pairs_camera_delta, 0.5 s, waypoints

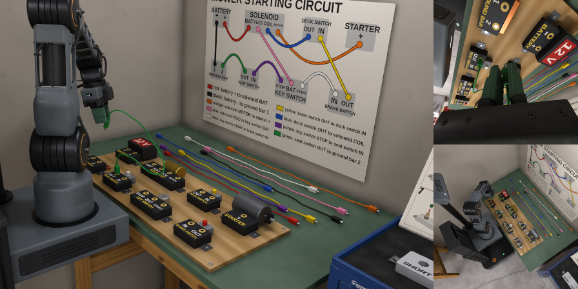R -354 -81 1376, 13 94 32, 17 -34 92, 12. Base. Camera 1448, 4 -94 -35

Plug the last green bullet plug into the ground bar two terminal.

position x=-50 y=+34 z=-1 rotation rx=-1.7 ry=-3.6 rz=-20.6 grip=-12
